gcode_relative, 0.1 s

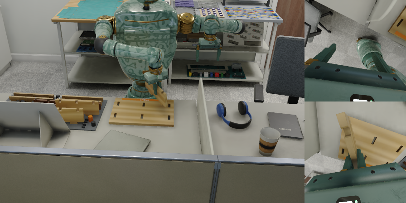R 553 8 162, -6 10 -99, 33 -94 -11, 12. L 333 326 234, 0 0 -100, 0 -100 0, 110. Base. Camera 2011 -216 1007, -84 11 -52, 13 99 1

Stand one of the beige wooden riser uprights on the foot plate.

T1 G91 G1 X-1.3 Y12.9 Z-12.1 A0.3 B0.2 C-5.3 S0.0
